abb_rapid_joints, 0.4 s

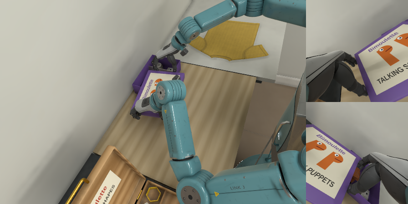R joints 97 28 -91 83 64 -57 57, 641 -76 892, -5 16 -99, 98 18 -2, 69, tips 14 8 125, 19 91 126, 4 93 125. L joints 59 24 -39 107 22 -104 60, 580 166 899, 1 -10 -99, -95 -31 2, 81, tips 12 1 125, 21 -94 126, 4 -96 125. Torso joints 226. Base. Camera 266 492 1544, 41 -47 -78, -86 -49 -16
T_ROB_R: MoveAbsJ [97.3,27.6,-91.2,83.5,63.6,-56.5,56.6], vmax, fine, tool0;
T_ROB_R: g_MoveTo 68.8;
T_ROB_R: Set_thumb [14.3,8.1,125.3];
T_ROB_R: Set_index [19.5,91.0,126.1];
T_ROB_R: Set_middle [4.3,92.8,125.0];
T_ROB_L: MoveAbsJ [58.9,24.3,-38.9,107.5,22.0,-104.1,60.0], vmax, fine, tool0;
T_ROB_L: g_MoveTo 81.4;
T_ROB_L: Set_thumb [11.6,1.3,124.6];
T_ROB_L: Set_index [20.8,-94.4,125.6];
T_ROB_L: Set_middle [4.3,-95.9,125.2];
Set_torso [226.4];
Set_base [0.0,0.0,0.0];

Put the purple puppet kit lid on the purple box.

T_ROB_R: MoveAbsJ [95.5,31.4,-88.1,73.3,69.9,-53.7,45.9], vmax, fine, tool0;
T_ROB_R: g_MoveTo 79.6;
T_ROB_R: Set_thumb [14.8,-0.1,125.0];
T_ROB_R: Set_index [20.7,94.9,126.0];
T_ROB_R: Set_middle [4.3,95.3,125.1];
T_ROB_L: MoveAbsJ [68.9,11.4,-43.9,84.7,20.1,-95.4,54.1], vmax, fine, tool0;
T_ROB_L: g_MoveTo 79.1;
T_ROB_L: Set_thumb [14.7,0.3,124.7];
T_ROB_L: Set_index [21.4,-94.6,125.2];
T_ROB_L: Set_middle [4.3,-94.9,125.2];
Set_base [-0.1,0.0,0.0];
